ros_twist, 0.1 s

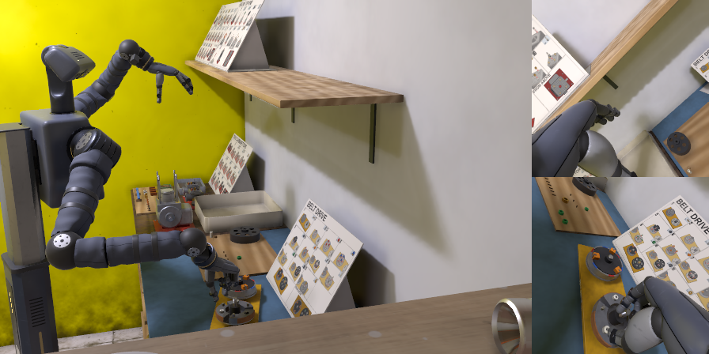R 273 -541 890, 2 0 -100, 97 26 2, 12, tips 15 28 124, 15 66 125, 7 44 71, -10 41 64, -22 39 57. L 469 71 1373, 25 -6 -97, -85 46 -24, 96, tips 15 12 123, 21 -106 124, 4 -106 125, -13 -107 122, -28 -104 102. Camera -460 -1789 1609, 56 79 -26, 81 -58 -1

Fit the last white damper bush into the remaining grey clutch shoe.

right_twist: {linear: {x: 0.121, y: 0.151, z: 0.125}, angular: {x: 0.08, y: 0.10, z: 0.00}}
right_gripper: {position: 0.012}
right_thumb: {thumb_x: 0.000, thumb_y: 0.000, thumb_z: 0.000}
right_index: {index_x: 0.000, index_y: 0.000, index_z: 0.000}
right_middle: {middle_x: -0.002, middle_y: -0.006, middle_z: 0.015}
right_ring: {ring_x: 0.000, ring_y: -0.001, ring_z: 0.018}
right_little: {little_x: 0.000, little_y: 0.000, little_z: 0.000}
left_twist: {linear: {x: 0.000, y: 0.000, z: 0.000}, angular: {x: 0.00, y: 0.00, z: 0.00}}
left_gripper: {position: 0.096}
left_thumb: {thumb_x: 0.000, thumb_y: 0.000, thumb_z: 0.000}
left_index: {index_x: 0.000, index_y: 0.000, index_z: 0.000}
left_middle: {middle_x: 0.000, middle_y: 0.000, middle_z: 0.000}
left_ring: {ring_x: 0.000, ring_y: 0.000, ring_z: 0.000}
left_little: {little_x: 0.000, little_y: 0.000, little_z: 0.000}
